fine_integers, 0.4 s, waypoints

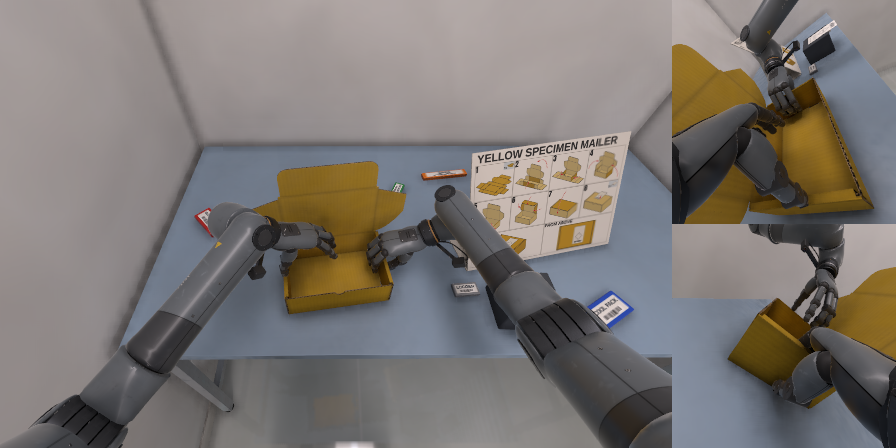R 562 -111 804, -3 36 -93, -10 93 36, 9, tips 17 33 123, 25 59 124, 6 58 123, -14 59 121. L 529 64 879, 6 -9 -99, -43 90 -11, 96, tips 16 10 122, 29 -106 123, 6 -107 124, -18 -107 121. Base. Head 0 50. Camera 121 1 1494, 65 0 -76, 0 -100 0
56194,-11136,80449,1566,-30709,-5696,857,1701,3343,12266,2464,5936,12363,560,5763,12315,-1370,5948,12060,52948,6376,87852,-6858,30230,-1619,9600,1593,1022,12159,2905,-10588,12336,560,-10706,12450,-1795,-10652,12094,0,0,0,11,8725

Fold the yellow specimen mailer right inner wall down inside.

56080,-11215,79049,1506,-30547,-5908,0,1863,4592,11885,2456,5522,12271,560,5670,12223,-1379,5778,12060,53163,6319,87016,-6846,30271,-1891,9600,1782,699,12263,2924,-10613,12400,560,-10687,12462,-1811,-10667,12090,-1,0,-1,5,8725
